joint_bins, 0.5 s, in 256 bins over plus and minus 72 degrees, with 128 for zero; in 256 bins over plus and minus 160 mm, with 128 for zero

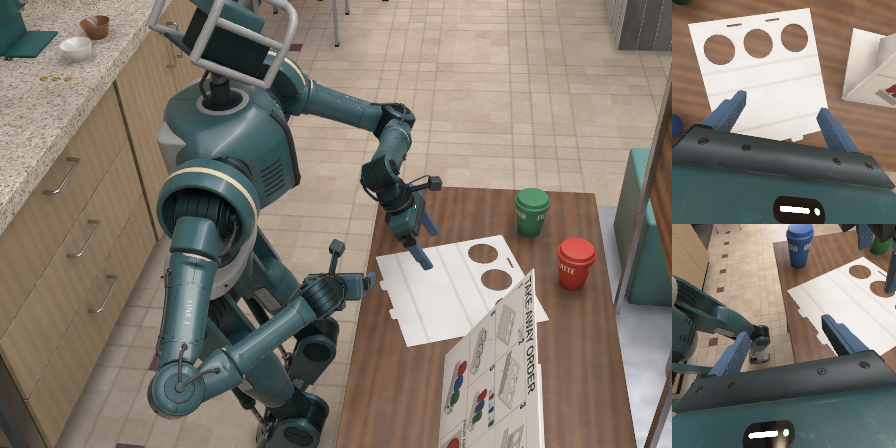R joints -3 63 -24 138 -90 49 -56, 270 -99 139, 6 84 -54, 99 1 13, 99. L joints 63 17 -76 115 -142 102 82, 433 6 149, 50 -2 -87, -4 -100 0, 99. Torso joints 417. Base. Camera 521 -1232 1250, -17 75 -64, 98 18 -6

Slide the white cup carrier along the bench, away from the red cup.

124 121 122 112 129 126 104 197 125 122 110 101 124 111 149 229 128 128 128 128
